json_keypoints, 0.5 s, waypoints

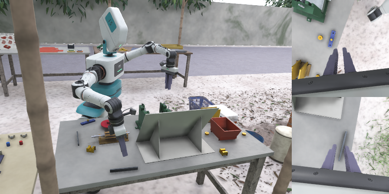R 421 -683 107, 18 10 -98, 51 -86 1, 26. L 527 48 212, 0 0 -100, -85 52 0, 16. Base. Camera 689 -1500 748, -19 91 -37, 97 23 5
{"right": {"points": [399.1, -695.0, 224.6, 408.9, -663.7, 106.9, 432.5, -703.1, 107.3]}, "left": {"points": [526.9, 47.9, 332.0, 511.9, 57.5, 212.0, 542.4, 38.8, 212.0]}, "base": [0.0, 0.0, 0.000]}

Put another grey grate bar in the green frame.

{"right": {"points": [402.0, -709.8, 191.2, 415.1, -678.3, 73.9, 434.4, -720.0, 73.8]}, "left": {"points": [527.1, 48.1, 331.9, 512.0, 57.7, 211.9, 542.5, 39.0, 211.9]}}
